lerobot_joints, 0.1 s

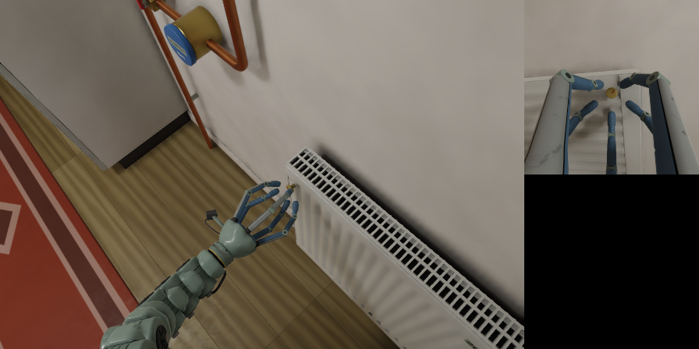R joints -52 36 3 11 62 -22 35, 721 308 716, 98 -16 -11, -8 -86 50, 53, tips 0 -33 191, 31 -10 192, 19 27 192, -19 27 192, -31 -10 192. Torso joints 49. Camera 438 48 1554, 32 36 -88, 57 -81 -12
{"j1.pos": -52.0, "j2.pos": 35.9, "j3.pos": 3.1, "j4.pos": 10.7, "j5.pos": 62.3, "j6.pos": -22.1, "j7.pos": 35.1, "grip.pos": 29, "thumb_x.pos": 0.0, "thumb_y.pos": -32.6, "thumb_z.pos": 191.3, "index_x.pos": 30.9, "index_y.pos": -10.1, "index_z.pos": 191.7, "middle_x.pos": 19.4, "middle_y.pos": 26.7, "middle_z.pos": 191.7, "ring_x.pos": -19.4, "ring_y.pos": 26.7, "ring_z.pos": 191.7, "little_x.pos": -30.9, "little_y.pos": -10.0, "little_z.pos": 191.7, "t1.pos": 49.2}

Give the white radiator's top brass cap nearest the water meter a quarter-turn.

{"j1.pos": -51.4, "j2.pos": 36.5, "j3.pos": 3.6, "j4.pos": 9.6, "j5.pos": 61.9, "j6.pos": -21.2, "j7.pos": 33.1, "grip.pos": 25, "thumb_x.pos": 0.0, "thumb_y.pos": -27.6, "thumb_z.pos": 191.3, "index_x.pos": 25.9, "index_y.pos": -8.1, "index_z.pos": 191.7, "middle_x.pos": 16.4, "middle_y.pos": 22.7, "middle_z.pos": 191.7, "ring_x.pos": -16.4, "ring_y.pos": 22.7, "ring_z.pos": 191.7, "little_x.pos": -25.9, "little_y.pos": -8.1, "little_z.pos": 191.7, "t1.pos": 49.2}
